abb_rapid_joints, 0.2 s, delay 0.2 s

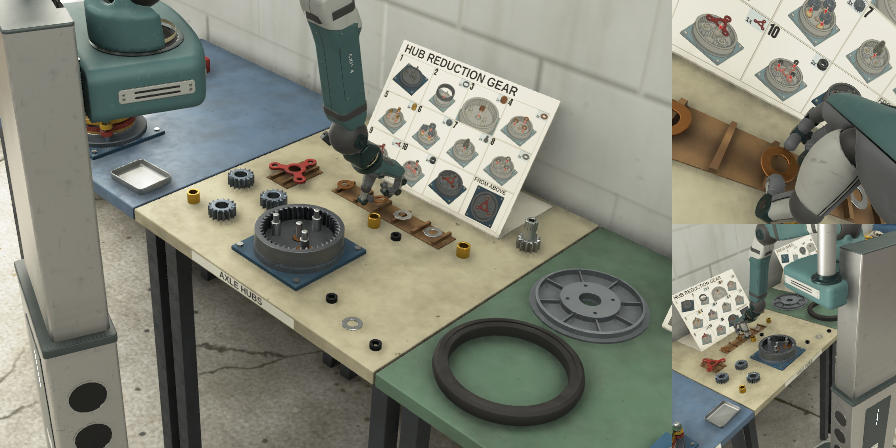R joints -16 94 75 -27 13, 590 176 25, -1 14 -99, 99 10 0, 19, tips 17 23 107, 17 69 108, 6 44 69. Torso joints 969. Base. Camera -263 -1368 1084, 37 76 -54, 91 -42 3
MoveAbsJ [-16.1,94.2,75.1,-27.1,12.8], vmax, fine, tool0;
g_MoveTo 19.1;
Set_thumb [16.8,22.5,106.6];
Set_index [17.1,69.4,108.3];
Set_middle [6.3,43.8,69.1];
Set_torso [969.4];
Set_base [0.0,0.0,0.0];

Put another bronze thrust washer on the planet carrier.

MoveAbsJ [-15.4,86.4,96.9,-41.1,15.8], vmax, fine, tool0;
g_MoveTo 4.6;
Set_thumb [16.5,24.9,105.3];
Set_index [18.0,64.0,106.5];
Set_middle [6.3,43.9,65.3];
